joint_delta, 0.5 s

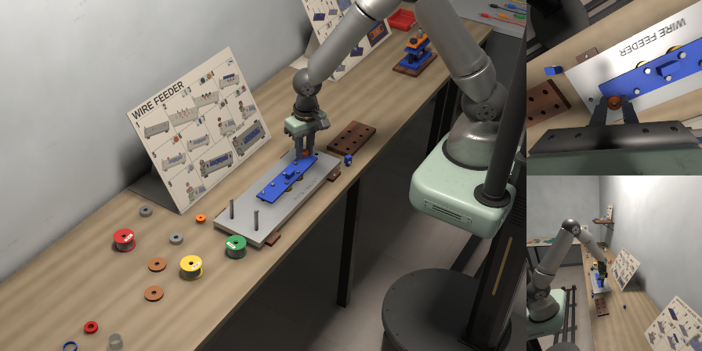R joints -24 30 6 116 -5 34 54, 437 225 61, 0 0 -100, 35 94 0, 24. Torso joints 502. Base. Camera -333 1532 1201, 44 -64 -63, -82 -57 0

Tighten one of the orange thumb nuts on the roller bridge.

R467499460499534499619476 B500500500
